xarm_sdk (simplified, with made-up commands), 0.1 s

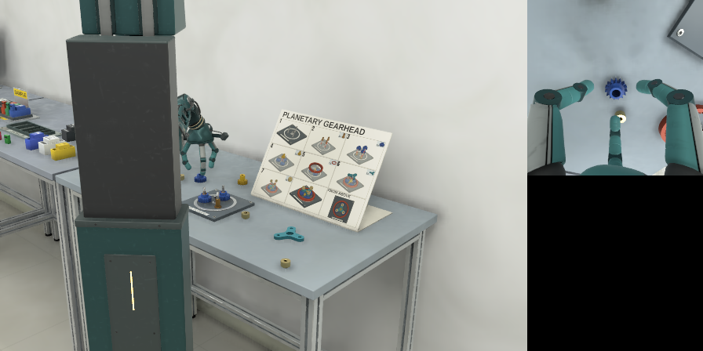R 634 -42 53, 0 0 -100, -72 69 0, 73, tips 0 -45 153, 39 22 152, -39 22 153. Base. Camera -1356 -342 745, 94 4 -34, 4 -100 1
arm.set_servo_cartesian([633.8, -42.5, 52.6, -179.9, -0.2, -134.0])
arm.set_gripper_position(418)
arm.move_thumb(0.0, -44.7, 152.7)
arm.move_index(38.5, 22.2, 152.1)
arm.move_middle(-38.7, 22.4, 152.5)
base.move(0.0, 0.0, 0.0)

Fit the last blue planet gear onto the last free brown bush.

arm.set_servo_cartesian([633.2, -42.0, 48.9, -179.9, -0.2, -133.5])
arm.set_gripper_position(406)
arm.move_thumb(0.0, -41.7, 152.7)
arm.move_index(36.2, 20.6, 152.1)
arm.move_middle(-36.4, 20.7, 152.5)
